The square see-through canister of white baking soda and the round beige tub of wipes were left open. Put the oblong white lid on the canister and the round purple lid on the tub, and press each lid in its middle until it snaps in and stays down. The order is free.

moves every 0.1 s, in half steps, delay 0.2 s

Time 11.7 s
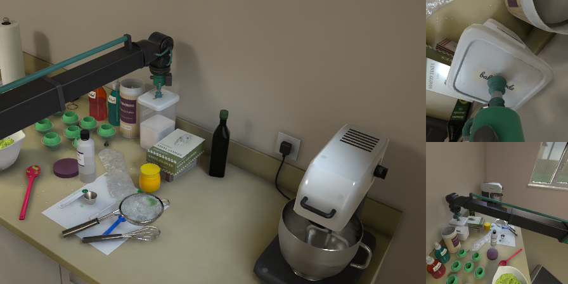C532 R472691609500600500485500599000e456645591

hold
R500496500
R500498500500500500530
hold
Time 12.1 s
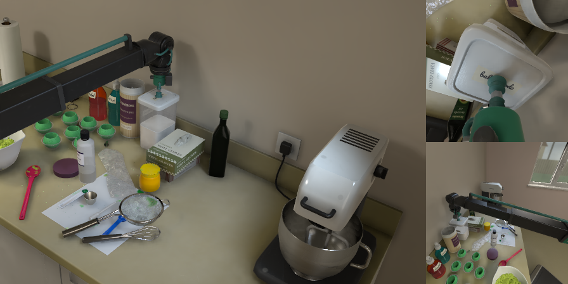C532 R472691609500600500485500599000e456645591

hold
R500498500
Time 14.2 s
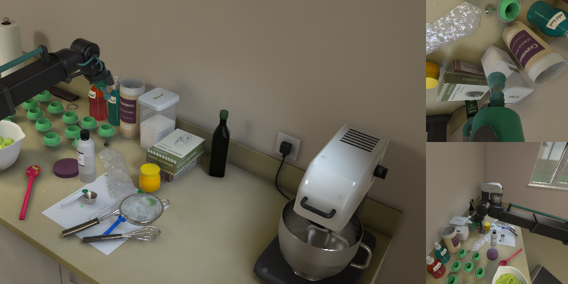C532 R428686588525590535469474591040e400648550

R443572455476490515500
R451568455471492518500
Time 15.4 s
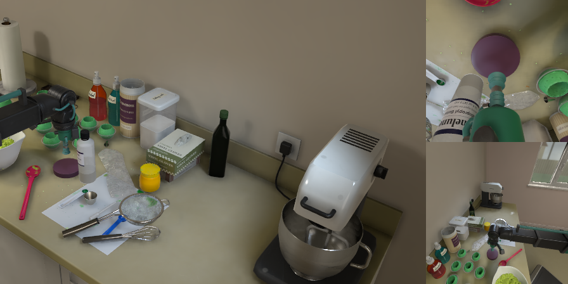C532 R404721563500600500460500592040e390673543

hold
R500508500
R500522498500500502460
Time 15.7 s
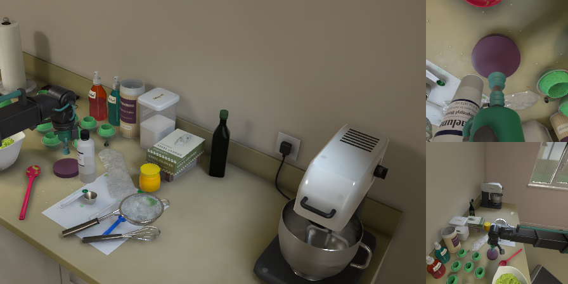C532 R404722564500600500460500592040e390673543

R500538498
R502548499
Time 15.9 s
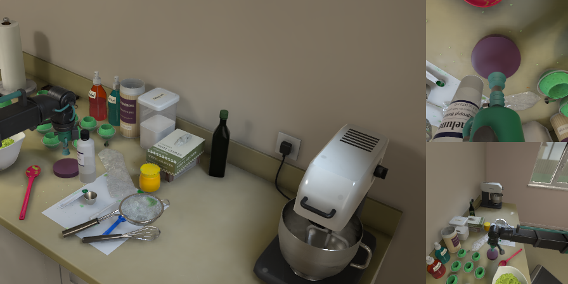C532 R404723563500600500460500592040e390675543

R500544500
R500534500
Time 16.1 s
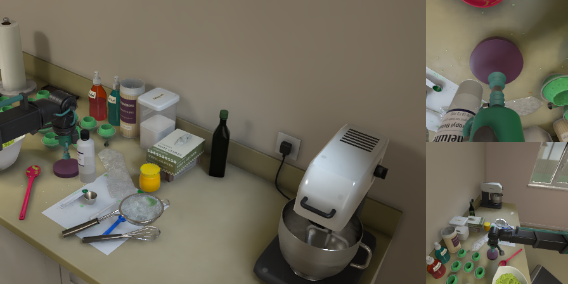C532 R404728563500600500460500592000e390679543

R500524500
R500518498
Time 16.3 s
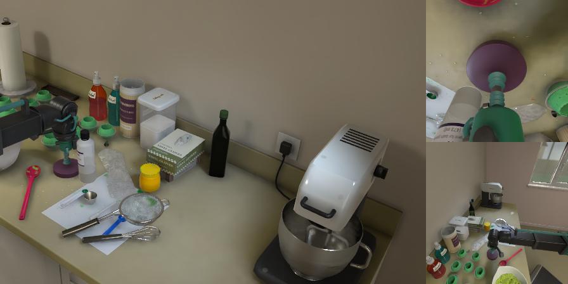C532 R404732563500600500460500592000e390682543

hold
hold
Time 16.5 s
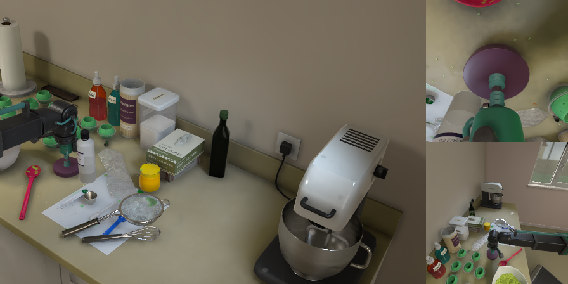C532 R404734563500600500460500592000e390684543

hold
R500500500
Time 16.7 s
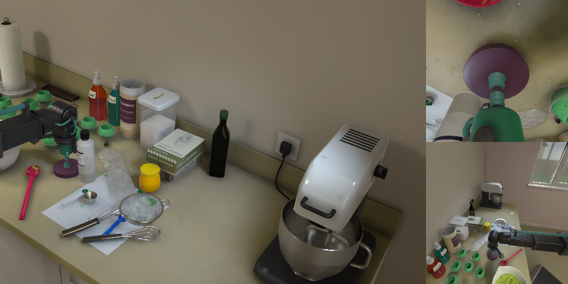C532 R404734563500600500460500592000e390684543

R500490500
R500478500
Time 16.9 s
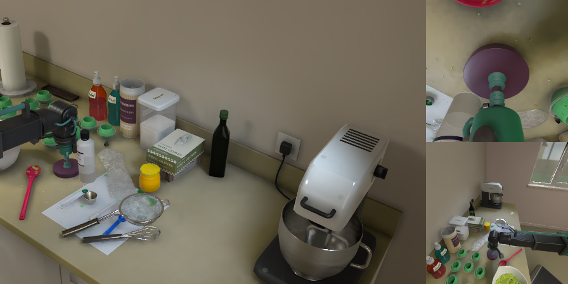C532 R404734563500600500460500592000e390684543

R500462500
R500450500
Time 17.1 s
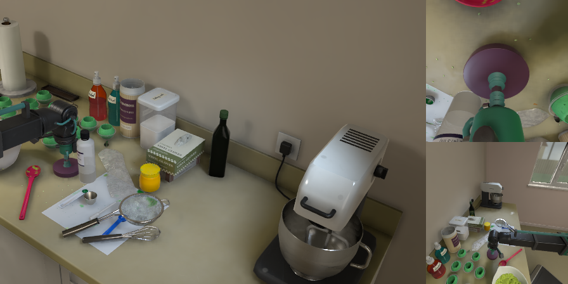C532 R404732563500600500460500592000e390682543

R500454500
R500464500
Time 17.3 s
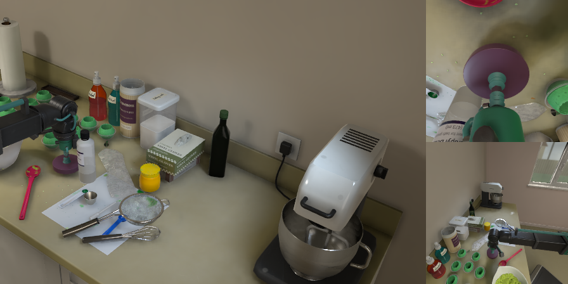C532 R404727563500600500460500592000e390678543

R500484500
R502494500
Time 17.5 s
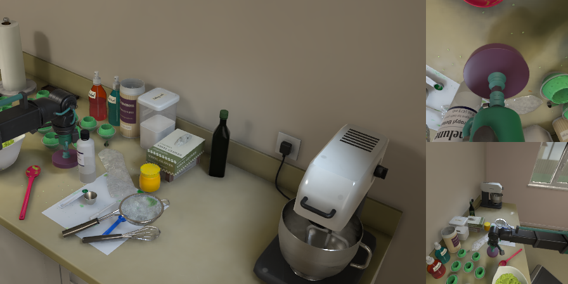C532 R404723563500600500460500592000e390674543

hold
hold
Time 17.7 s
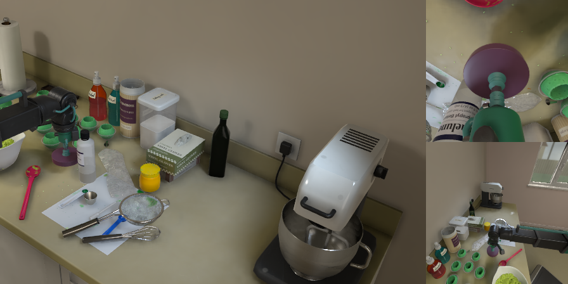C532 R404723563500600500460500592000e390674543

R502492509
R504480519502500499500
R510464537508500494500
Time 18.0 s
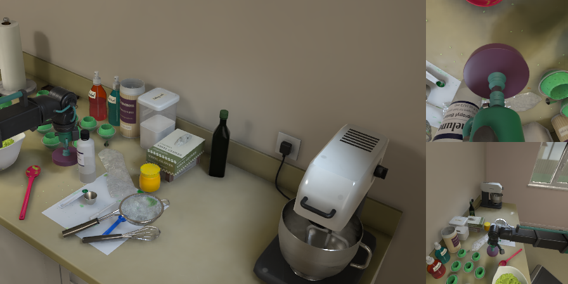C532 R404722563500600500460500592000e391673543

R514450551515500489500
R521440559522500487500
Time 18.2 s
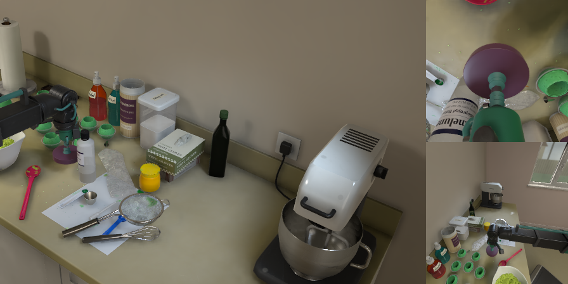C532 R405720566500600501460499592000e391670546

R527434560527500484500
R529434558529500482500
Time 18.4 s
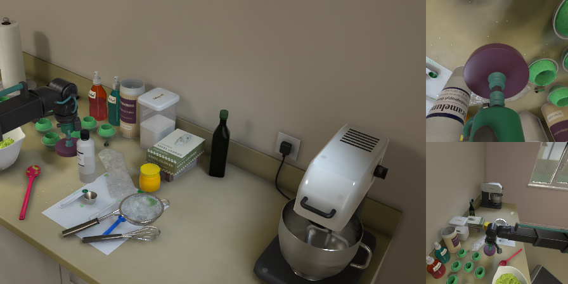C532 R406714572505600507460495591000e391665548

R532432557529500480500
R537432558527500482500
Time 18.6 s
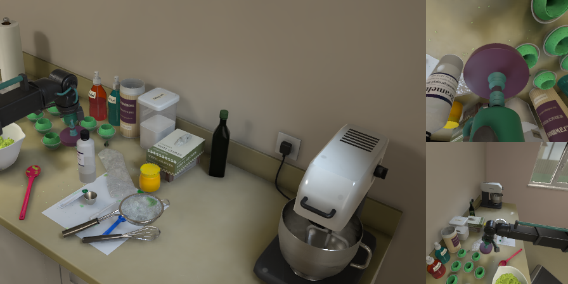C532 R409707578511598517459489591000e391660549

R543430560524500485500
R549430563515500489500
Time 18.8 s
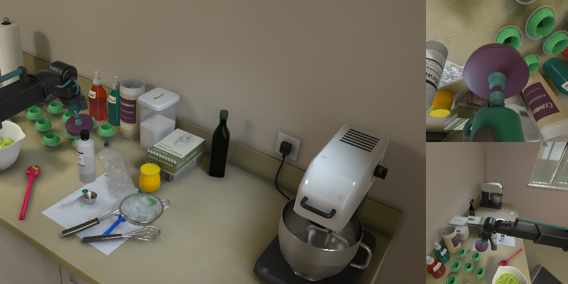C532 R413700584517595527458482589000e391655551

R552430566
R555436569493500504500
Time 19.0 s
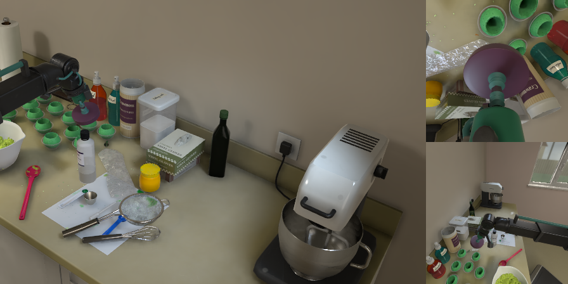C532 R417693590522591534457477588000e394650555

R556444567483500510500
R556454567476500515500
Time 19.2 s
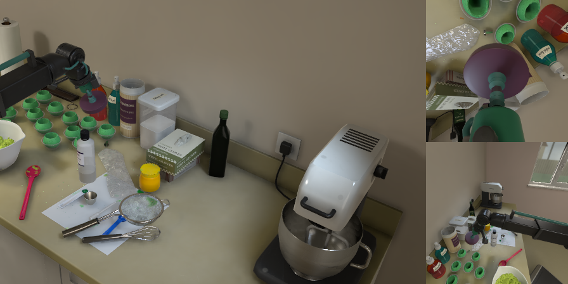C532 R423686597523591535457478587000e400643563

R556464567473500518500
R556478567471500520500
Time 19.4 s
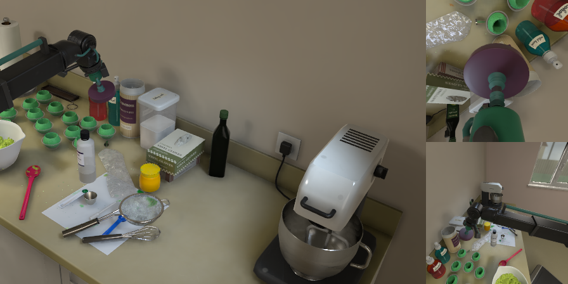C532 R429680604518594528458482589000e409637574

R557490569471500520500
R554506566473500516500
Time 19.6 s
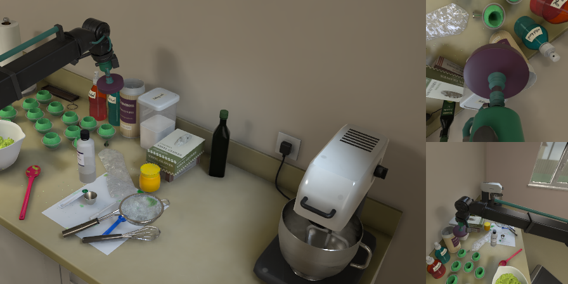C532 R435677611512598518459488590000e418633585

R549516561480500514500
R538516546488500507500
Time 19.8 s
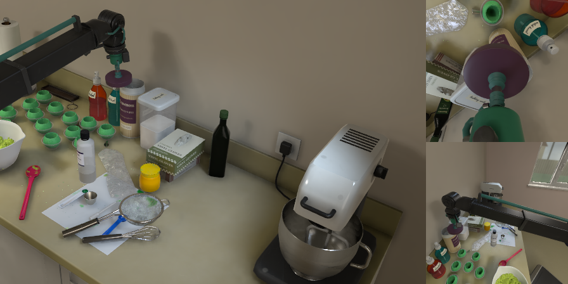C532 R440676618505600508460495591000e426633597

R524512530495500503500
R509506513
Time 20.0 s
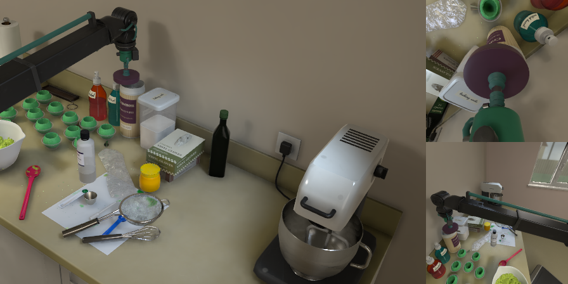C532 R445678625501600501460499592000e432634605

hold
hold
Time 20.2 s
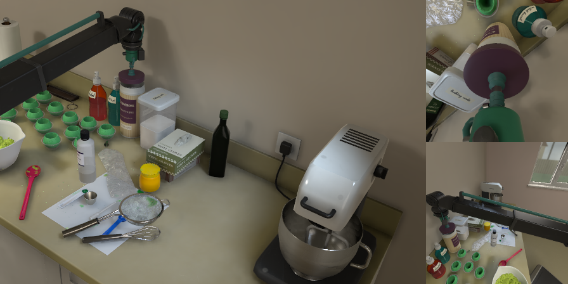C532 R447679627500600500460500592000e433635607

hold
R500508500
R500516500
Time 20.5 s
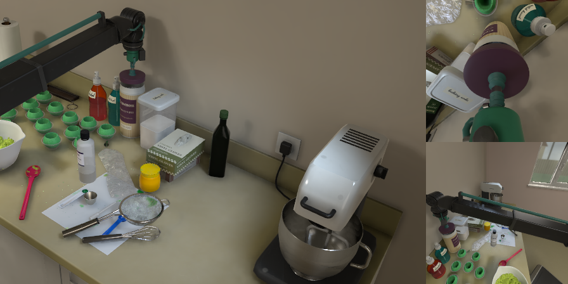C532 R447679627500600500460500592000e433635607

R500518500
R500516500
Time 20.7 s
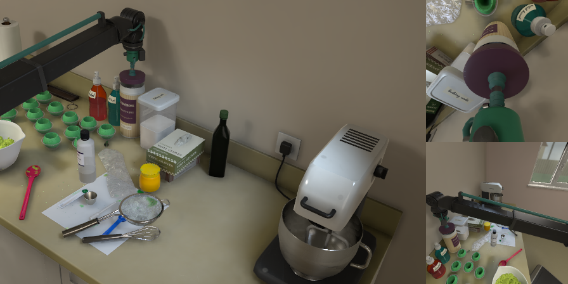C532 R447680627500600500460500592000e433636607

R500514500
R500516500
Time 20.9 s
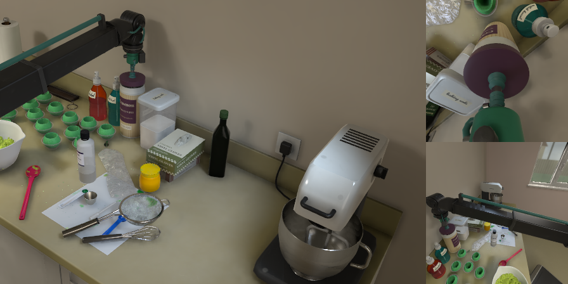C532 R447682627500600500460500592000e433638607

R500518500
R500522500
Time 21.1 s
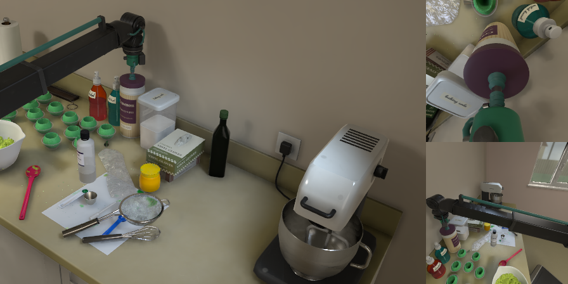C532 R447684627500600500460500592000e433639607

R500526500
R500528500
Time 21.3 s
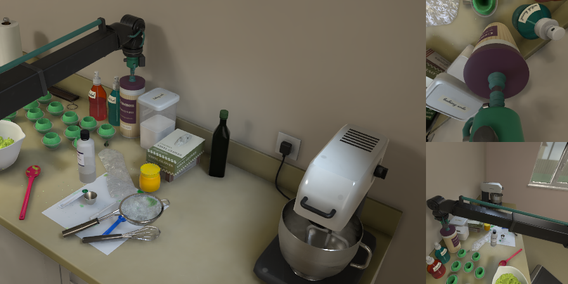C532 R447686627500600500460500592000e433641607

R500540500
R500548500
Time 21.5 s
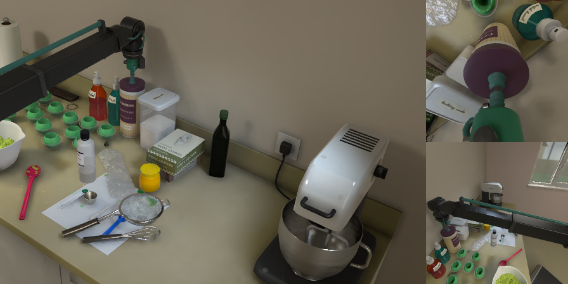C532 R447687627501600501460500592000e433642607

R500548500
R500548500
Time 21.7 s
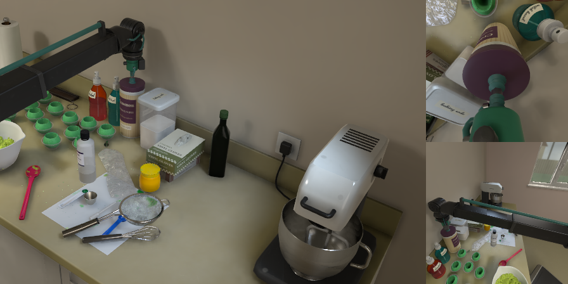C532 R447689627501600501460500592000e433644607

R501550502
R501548502
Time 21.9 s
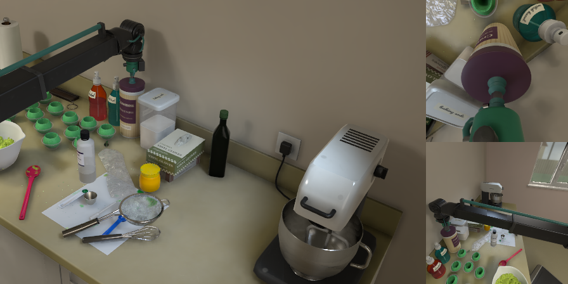C532 R447689627501600501460499592000e434644607

R501536502
R501524502
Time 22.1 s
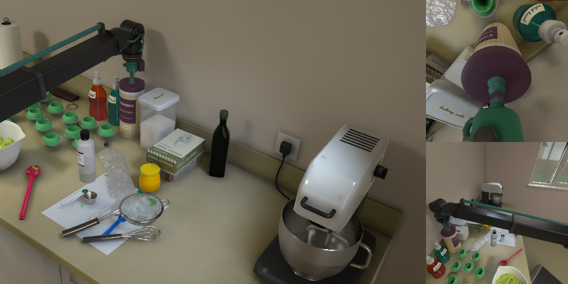C532 R447689627501600501460499592000e434644607

R501510502
R501498502
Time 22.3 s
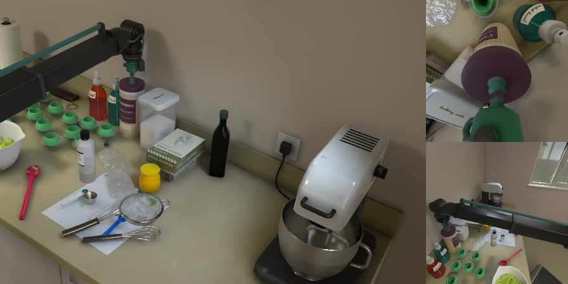C532 R447689627501600501460500592000e433644607

R501494502
R500494500
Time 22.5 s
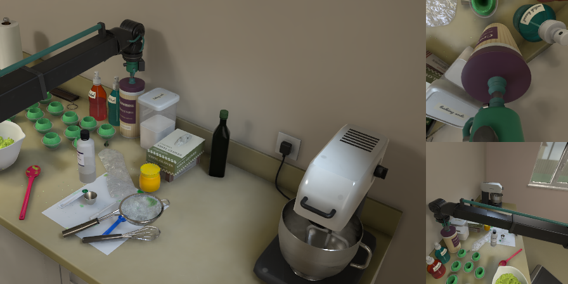C532 R447689627500600500460500592000e433643607

hold
hold
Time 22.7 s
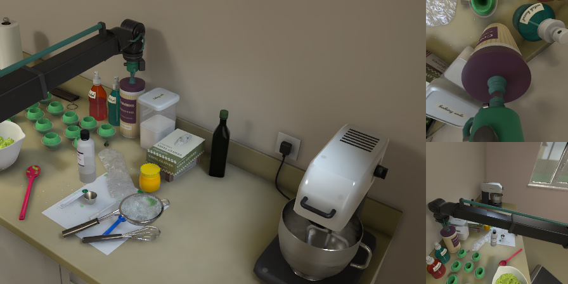C532 R447689627500600500460500592000e433643607

hold
hold
R500498500500500500530
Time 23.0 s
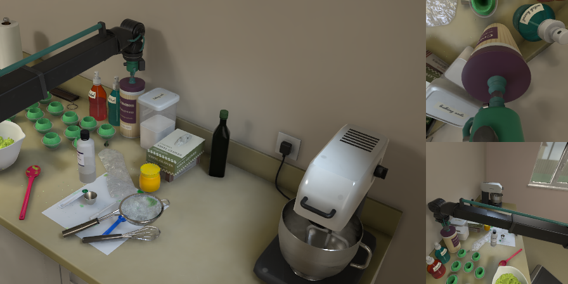C532 R447688627500600500460500592000e433643607

hold
hold
hold
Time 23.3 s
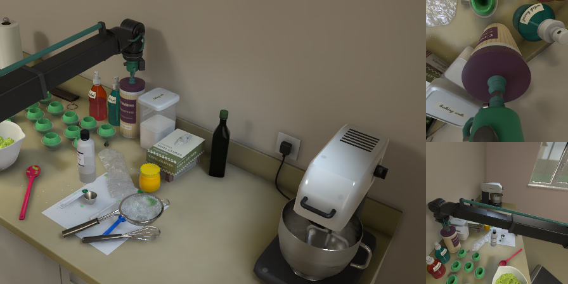C532 R447688627500600500460500592000e433643607

R500502498
hold
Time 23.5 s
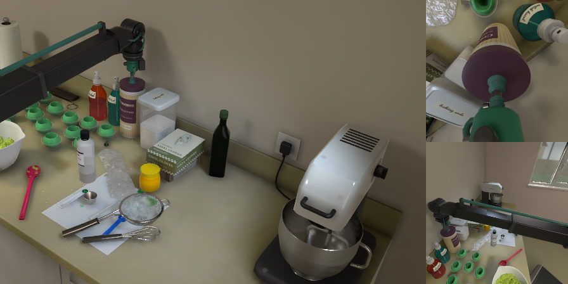C532 R447688627500600500460500592040e433642607

R500502500
R500496500
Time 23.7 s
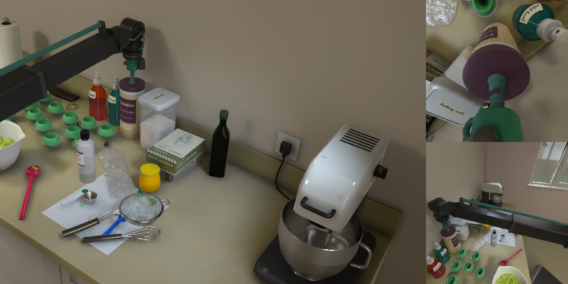C532 R447688627500600500460500592040e433642607

R500486500
R499470498
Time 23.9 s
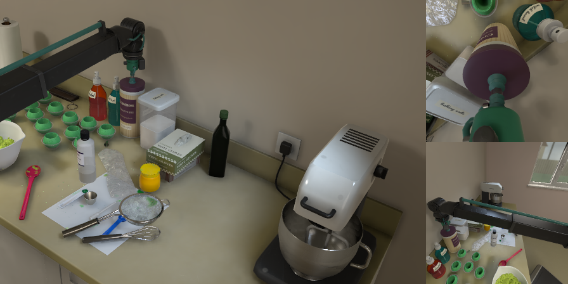C532 R447687627500600500460500592040e433642607

R496454493502500499500
R490444483512500493500
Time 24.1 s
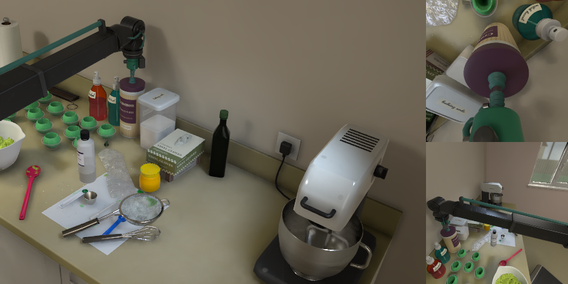C532 R447684627500600500460500592040e433639607

R485442476522500487500
R480444471527500482500
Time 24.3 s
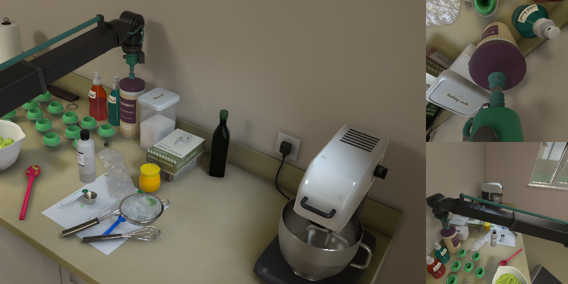C532 R446679626502600503460498592040e432634604

R479450468527500480500
R475460465529500480500
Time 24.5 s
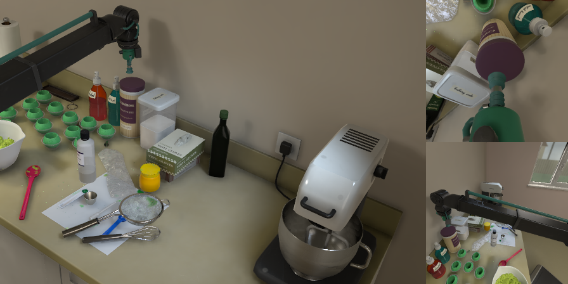C532 R444673623509599513459491591040e427629596

R473464460529500482500
R470468454525500483500
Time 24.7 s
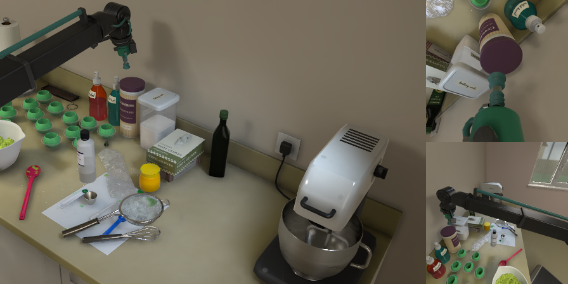C532 R442668619516596523459485590040e421627588

R468474453520500486500
R474484461
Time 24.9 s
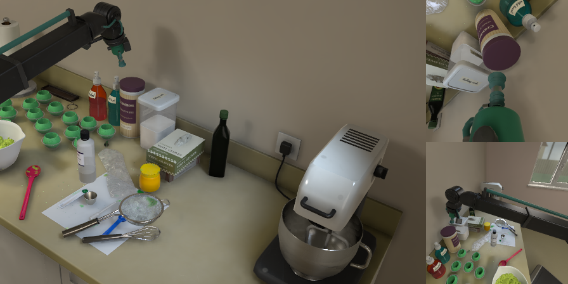C532 R439665614521592532458479588040e415626579

R484492473505500497500
R493496488
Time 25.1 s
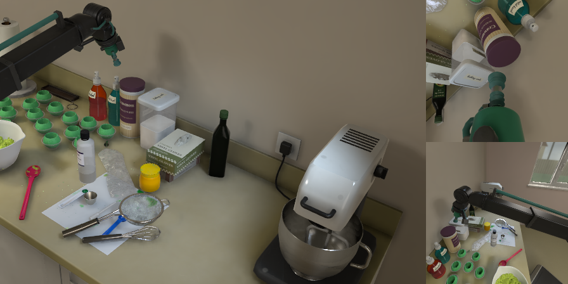C532 R436663610524590536457477587040e411625573

R497500495500500500500
hold
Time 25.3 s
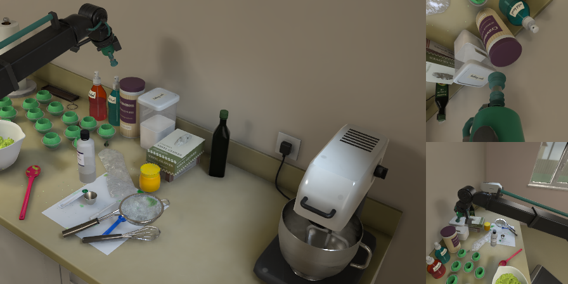C532 R435662608525589537457476587040e409625571

hold
hold
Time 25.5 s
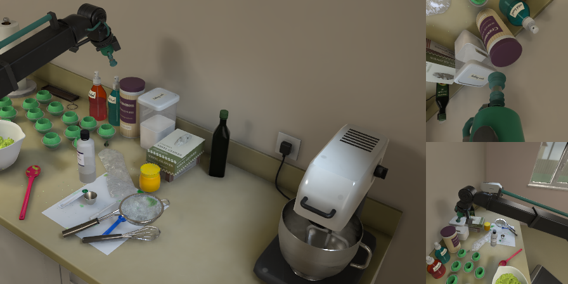C532 R435662608525590537457476587040e409625571

hold
hold
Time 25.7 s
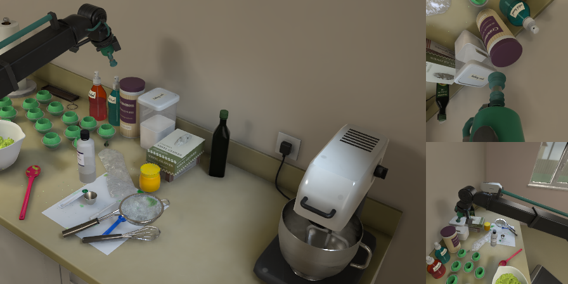C532 R435663608525590537457476587040e409625571

hold
hold
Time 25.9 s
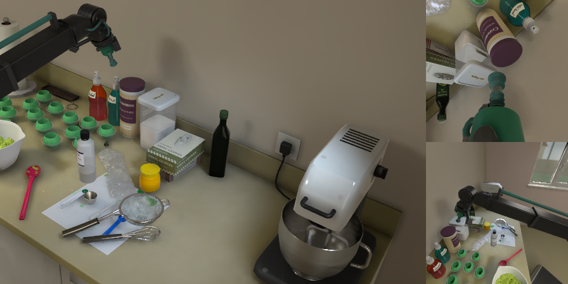C532 R435663608525590537457476587040e409625571

hold
hold
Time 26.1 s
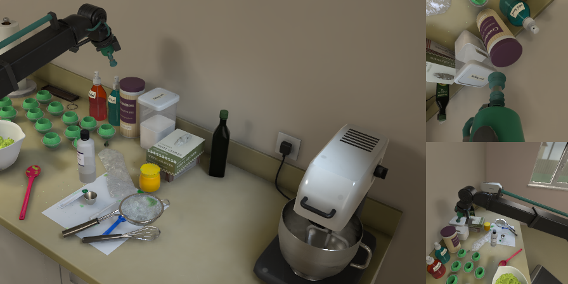C532 R435663608525590537457476587040e409625571

done
